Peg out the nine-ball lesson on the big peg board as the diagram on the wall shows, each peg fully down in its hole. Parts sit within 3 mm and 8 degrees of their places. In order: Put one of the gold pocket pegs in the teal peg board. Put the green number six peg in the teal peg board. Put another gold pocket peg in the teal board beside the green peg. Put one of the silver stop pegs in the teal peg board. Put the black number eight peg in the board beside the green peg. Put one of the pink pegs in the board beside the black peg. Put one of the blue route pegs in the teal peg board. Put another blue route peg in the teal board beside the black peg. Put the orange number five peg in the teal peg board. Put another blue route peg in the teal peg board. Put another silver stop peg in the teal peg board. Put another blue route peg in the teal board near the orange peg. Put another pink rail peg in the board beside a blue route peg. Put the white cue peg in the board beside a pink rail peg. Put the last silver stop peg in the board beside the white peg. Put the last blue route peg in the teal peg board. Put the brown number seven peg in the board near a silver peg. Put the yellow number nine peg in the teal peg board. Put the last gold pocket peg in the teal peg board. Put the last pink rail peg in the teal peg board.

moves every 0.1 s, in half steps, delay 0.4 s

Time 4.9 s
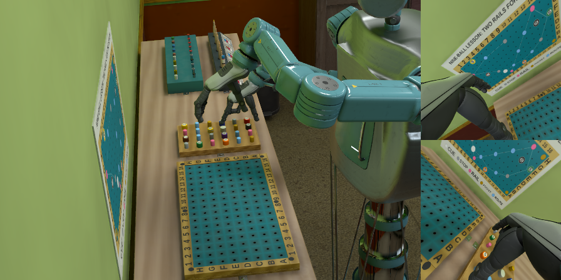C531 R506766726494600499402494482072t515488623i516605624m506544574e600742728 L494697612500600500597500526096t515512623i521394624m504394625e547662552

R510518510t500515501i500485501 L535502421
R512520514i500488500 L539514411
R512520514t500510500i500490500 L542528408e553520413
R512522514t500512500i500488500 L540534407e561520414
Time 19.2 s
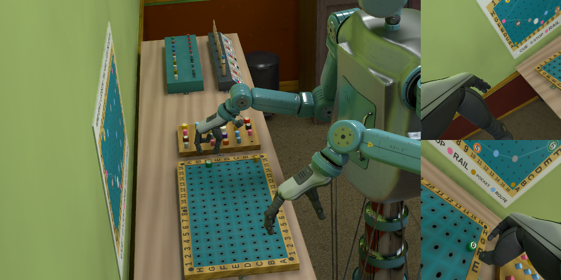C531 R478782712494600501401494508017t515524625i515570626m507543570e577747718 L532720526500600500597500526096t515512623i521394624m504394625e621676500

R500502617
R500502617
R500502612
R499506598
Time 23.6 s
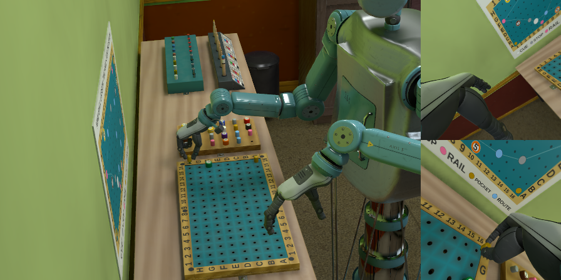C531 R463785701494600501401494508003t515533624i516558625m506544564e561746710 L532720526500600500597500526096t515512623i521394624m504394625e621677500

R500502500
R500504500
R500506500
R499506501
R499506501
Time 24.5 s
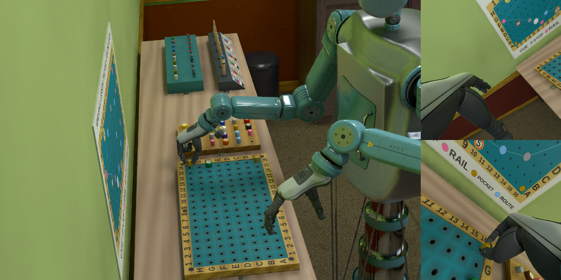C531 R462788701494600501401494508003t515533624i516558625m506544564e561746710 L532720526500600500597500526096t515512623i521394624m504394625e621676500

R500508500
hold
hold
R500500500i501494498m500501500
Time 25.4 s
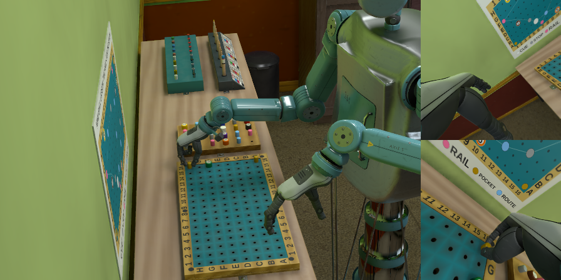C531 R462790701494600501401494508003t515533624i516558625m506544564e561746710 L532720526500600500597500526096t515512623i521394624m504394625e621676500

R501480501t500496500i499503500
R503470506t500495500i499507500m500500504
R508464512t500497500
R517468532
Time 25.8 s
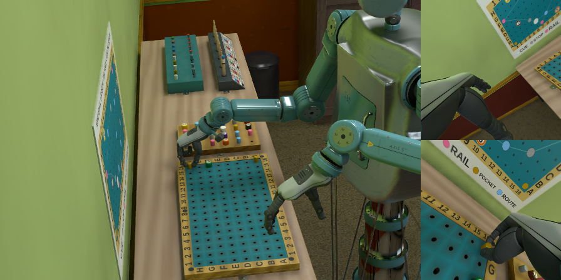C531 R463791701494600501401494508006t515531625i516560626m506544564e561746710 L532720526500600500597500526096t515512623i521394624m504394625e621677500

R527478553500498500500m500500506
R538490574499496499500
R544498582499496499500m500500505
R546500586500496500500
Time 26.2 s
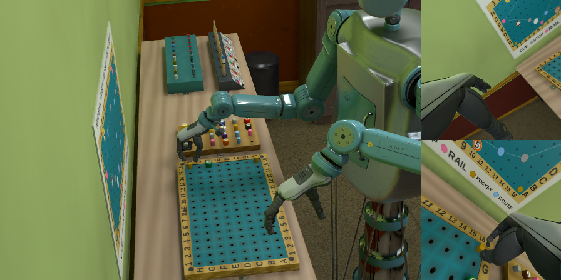C531 R464784702493600501401493508013t515526625i515566626m507543567e563746713 L532720526500600500597500526096t515512623i521394624m504394625e621676500

R547502587
R547502587500498500500
R547502587500498500500e546480545
R546502586500496500500e543478542
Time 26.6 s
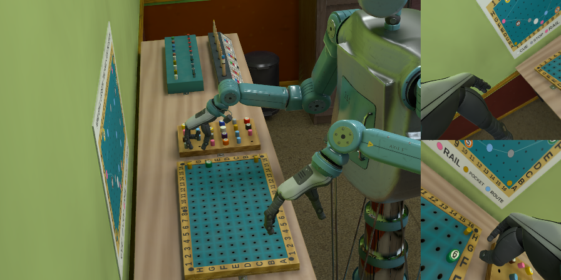C531 R472782718494600500400494506014t515526625i515567626m507543573e572743724 L532719526500600500597500526096t515512623i521394624m504394625e621677500

R546502586e541474541
R546500586501498499500e537472540
R547502587501498499500e535472536
R547502587500496500500
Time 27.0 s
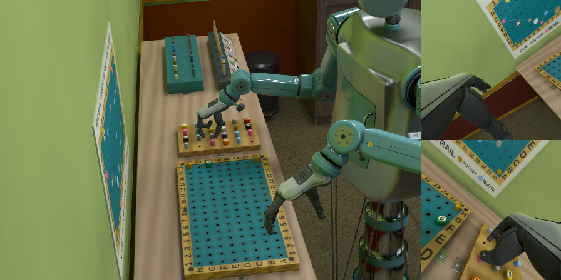C531 R482783736493600500400493504014t515526625i515567626m507543574e582739734 L532720526500600500597500526096t515512623i521394624m504394625e621677500

R546502586
R540506578500498500500
R535510565
R526514546
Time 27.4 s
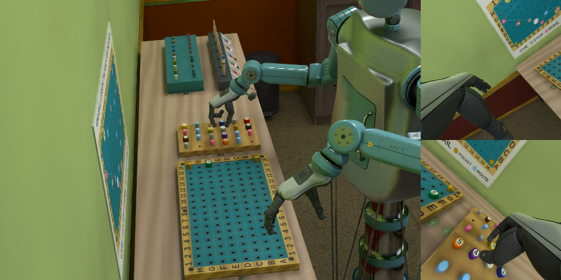C531 R492783754494600500400494502014t515526625i515567626m507543574e590733742 L532720526500600500597500526096t515512623i521394624m504394625e621677500

R515516528
R508510512
hold
hold
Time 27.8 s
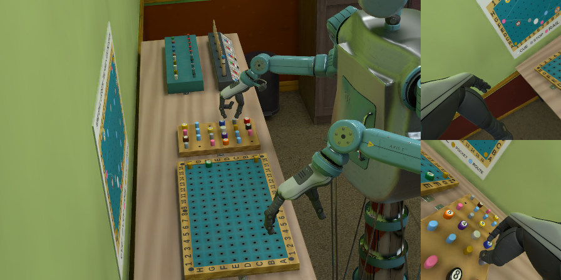C531 R500784769493600500400493500014t515526625i515567626m507543574e593729746 L532719526500600500597500526096t515512623i521394624m504394625e621677500

hold
R500514500t500506500i500494500
R499526501
R499526501t500506500i500494500
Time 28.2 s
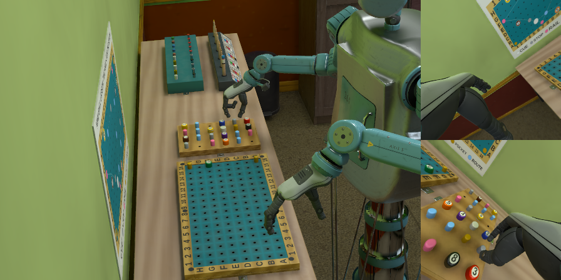C531 R502786772494600500400494500014t515526625i515567626m507543574e593729746 L532720526500600500597500526096t515512623i521394624m504394625e621677500

R499518499t500505500i501493500
Rt500505500i501494500
Rt500502499i500497499
Rt501505498i501494497m500500499
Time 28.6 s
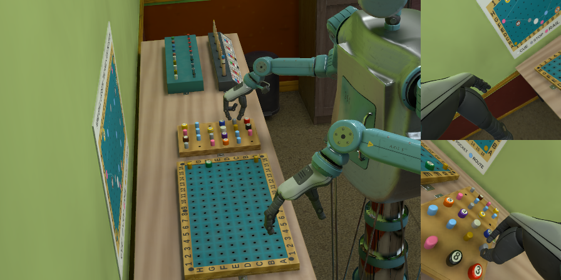C531 R501790772494600500400494500006t515532625i515562626m507543574e592730745 L532720526500600500597500526096t515512623i521394624m504394625e621677500

Rt501508497i501492497m500500497
R500490500
R500476500m500500497
R500462497m500500497
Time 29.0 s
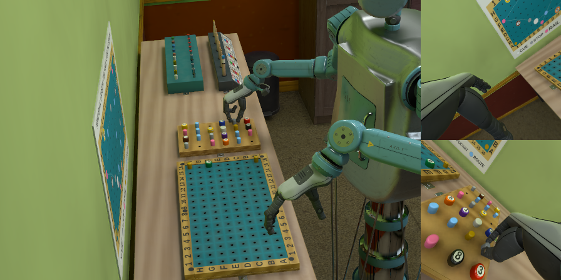C531 R501791772494600500400494500003t515533625i516559626m507543574e592730745 L532720526500600500597500526096t515512623i521394624m504394625e621677500

R501456487m500500497
R501460463
R501472438m500500497
R501486416
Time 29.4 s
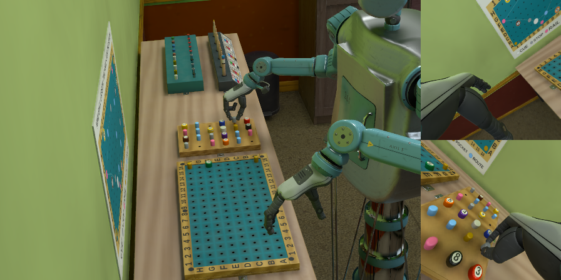C531 R501786772494600500400494500003t515534624i516559626m507544570e593729746 L532720526500600500597500526096t515512623i521394624m504394625e621677500

R504496405
R505500398m500500497
R503500397
R502500398e508534453
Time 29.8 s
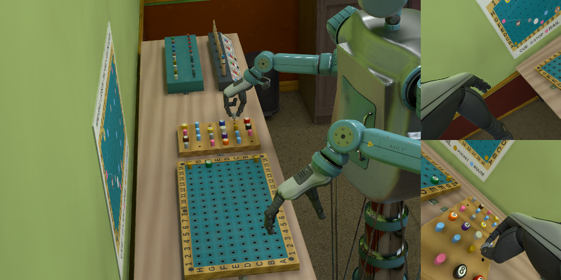C531 R502780760494600500400494500003t515534624i516559626m507544567e598730744 L532720526500600500597500526096t515512623i521394624m504394625e621677500

R503502399e504534449
R503502399e501532449
R503500397e500532448
R503500397e497530445
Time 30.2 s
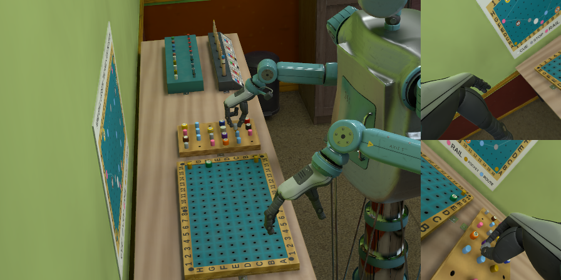C531 R502780739494600500400494500003t515534624i516559626m507544564e601737735 L532719526500600500597500526096t515512623i521394624m504394625e621677500

R503500399e496528442
R503500399
R503502399e491520454
R502506409e490512472
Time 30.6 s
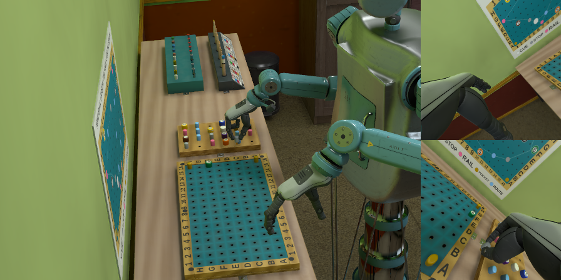C531 R503780717494600500400494500003t515534624i516559626m507544564e601743724 L532720526500600500597500526096t515512623i521394624m504394625e621677500

R503512426e490506488
R502520448499498499500e492500500
R502524469e496500499
R501524484e501502496
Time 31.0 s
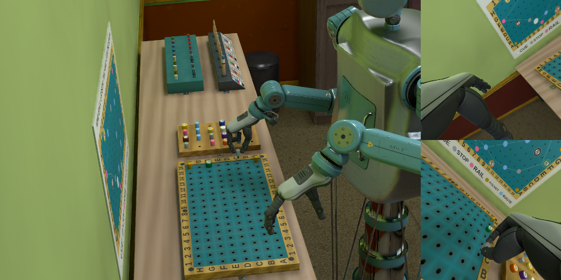C531 R503781697494600500400494500003t515534624i516559626m507544564e600748714 L532720526500600500597500526096t515512623i521394624m504394625e621677500

R500520492e503502494
R500512497e503500497
Re503500500
hold
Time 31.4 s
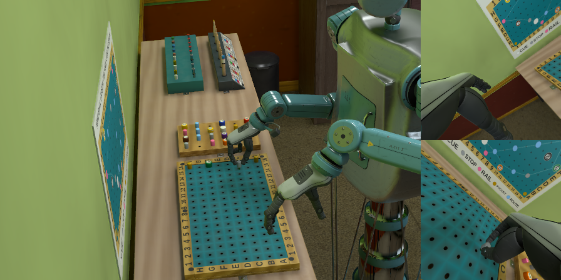C531 R504785688494600500400494500003t515534624i516559626m507544564e599748713 L532720526500600500597500526096t515512623i521394624m504394625e621677500

hold
hold
hold
R500504503
R499506501
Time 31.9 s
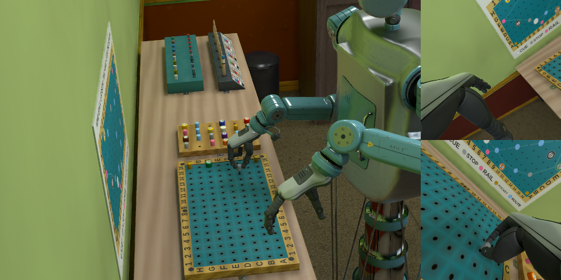C531 R504787688494600500400494499003t515534624i516559626m507544564e599748713 L532720526500600500597500526096t515512623i521394624m504394625e621677500

R499508501
R500506500
R500506500
R500508500
R500510500
R500510500
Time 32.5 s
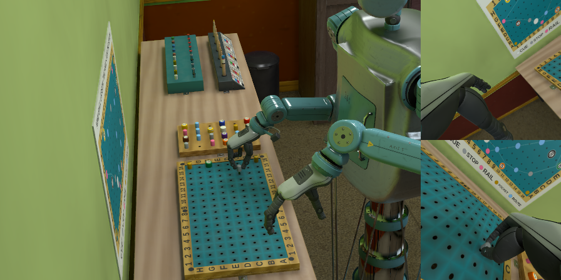C531 R503788688494600500400494499003t515534624i516559626m507544564e599748713 L532720526500600500597500526096t515512623i521394624m504394625e621677500

R500508500
hold
hold
Rt502507499m500501500
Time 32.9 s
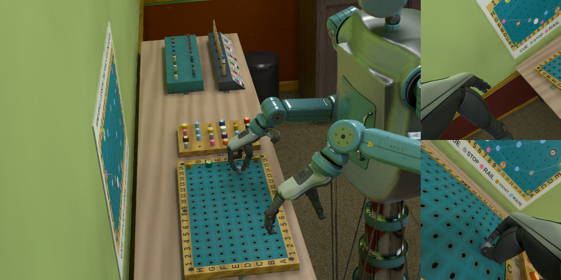C531 R503790688494600500400494499003t515534624i516559626m507544564e599748713 L532720526500600500597500526096t515512623i521394624m504394625e621677500

Rt501503499i501496499
R500502500t500500499i500501500m500499500
Rt500499500m500499500
R500500500t500499500i500502500
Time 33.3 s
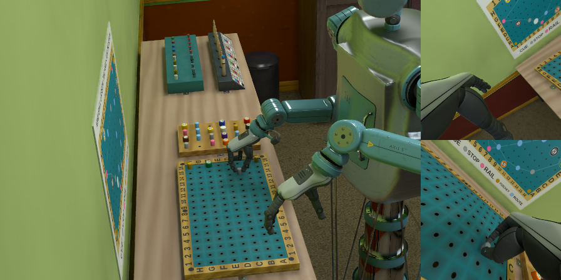C531 R503790688494600500400494499003t515534624i516559626m507544564e599748713 L532720526500600500597500526096t515512623i521394624m504394625e621677500

R500492500t500498500i500502500
R500480500t500497500i500503500
R500470506501502501500t500491500i499509500m500499503
R502464515t500493500m500500507
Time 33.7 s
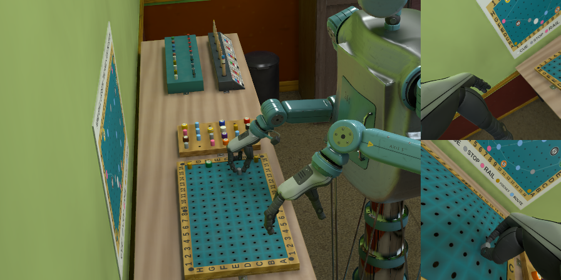C531 R503791688494600500400494499005t515532624i516560626m507544564e599748713 L532720526500600500597500526096t515512623i521394624m504394625e621677500

R506470538500502500500
R508478562500502500500m499500503
R510490583500504500500m499500502
R512498596500504500500m500500502
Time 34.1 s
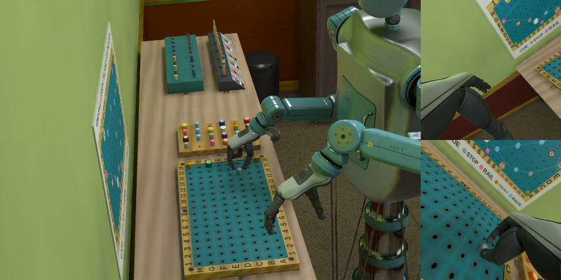C531 R504786689494600500400494500013t515526624i515566626m507543565e599748714 L532720526500600500597500526096t515512623i521394624m504394625e621677500

R515502601500504500500m500500502
R515502604500504500500m500500502
R514500603500504500500m500500502
R514502603
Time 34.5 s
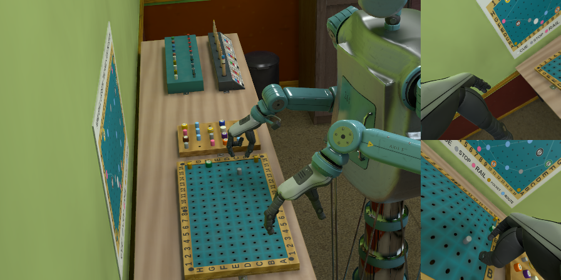C531 R505782703494600500400494502018t515524624i515570626m506543571e603743724 L532720526500600500597500526096t515512623i521394624m504394625e621677500

R514502603500504500500m500501501
R512502604m500501501
R514502603501504499500
R515502601501504499500
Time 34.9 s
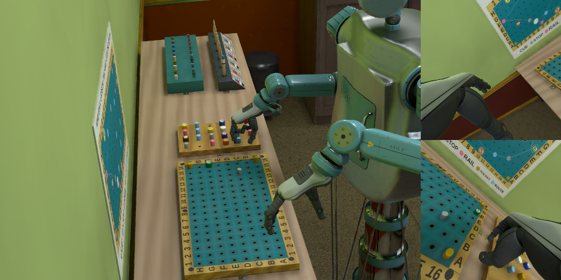C531 R509782725494600500400494505018t515523624i515570626m506543573e608734736 L532720526500600500597500526096t515512623i521394624m504394625e621677500

R513504592
R510510577501502501500
R506514552
R505516530
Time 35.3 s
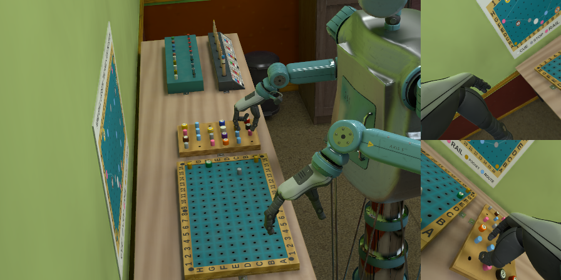C531 R512783746494600500400494507018t515523624i515570626m507544574e610725745 L532720526500600500597500526096t515512623i521394624m504394625e621677500

R502510513
hold
R500500500
hold
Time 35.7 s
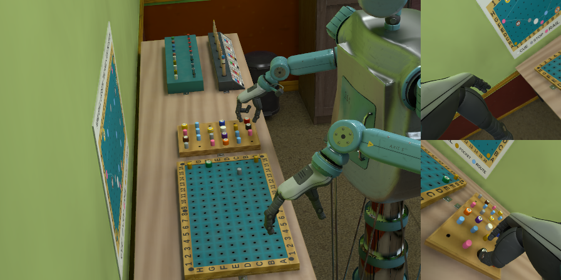C531 R514785761494600500401494508018t515523624i515570626m507544574e609720749 L532720526500600500597500526096t515512623i521394624m504394625e621677500

hold
R500516500t500504500i500493499
R500528500
R500528500t500504500i500494500
R500518500t500504500i501496500
Ri501496500
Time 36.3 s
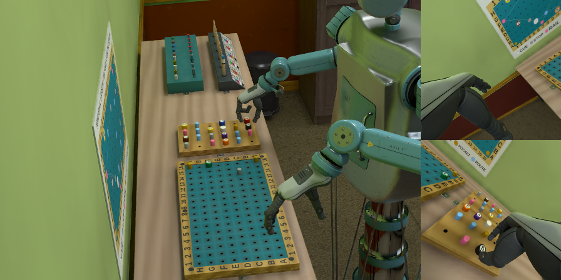C531 R514786762494600501401494508018t515524624i515570626m507544574e609721749 L532720526500600500597500526096t515512623i521394624m504394625e621677500

Rt500504500i501495500
Rt500502499i500497499
R500500500t501506498i501493497m500500497
R500488500
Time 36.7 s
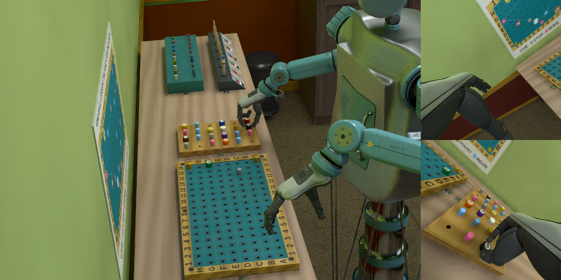C531 R514791762494600501401494508010t515528624i515563625m507544574e608722748 L532720526500600500597500526096t515512623i521394624m504394625e621677500

R499474499t501508498i501493498m500500497
R497462494m500500497
R495458487m500500497
R486462468m500500497
